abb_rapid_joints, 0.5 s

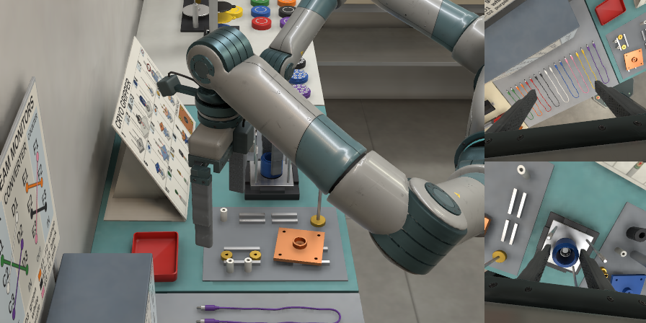R joints 109 22 -118 105 -78 66 41, 569 -79 850, 0 0 -100, 58 -81 0, 63. L joints 162 64 -134 87 -65 116 -163, 452 560 1212, 0 0 -100, 0 -100 0, 128. Torso joints 609. Base. Camera 105 1450 1979, 27 -77 -58, -94 -34 1
T_ROB_R: MoveAbsJ [108.7,22.1,-118.1,105.4,-77.8,66.1,40.8], vmax, fine, tool0;
T_ROB_R: g_MoveTo 63.4;
T_ROB_L: MoveAbsJ [162.4,64.4,-133.8,86.8,-64.6,115.7,-163.2], vmax, fine, tool0;
T_ROB_L: g_MoveTo 128.0;
Set_torso [609.0];
Set_base [0.0,0.0,0.0];

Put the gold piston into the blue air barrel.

T_ROB_R: MoveAbsJ [112.2,23.0,-115.6,105.3,-73.8,69.6,39.2], vmax, fine, tool0;
Set_base [0.0,-0.1,0.0];
